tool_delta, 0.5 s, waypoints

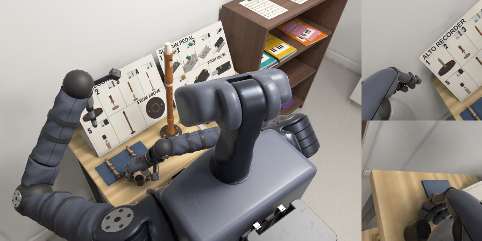R -166 1045 627, 0 100 0, -100 0 9, 45, tips 15 18 124, 21 78 126, 4 78 126, -12 80 121, -28 81 109. L -293 677 647, 0 100 0, 55 0 -83, 96, tips 15 12 123, 21 -106 124, 4 -106 125, -13 -107 122, -28 -104 102. Camera 1813, 0 74 67, 100 0 0

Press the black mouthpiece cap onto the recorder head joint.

R499499502500500500504t500497500i500501500m500501500r500500500l500500500 L500500500
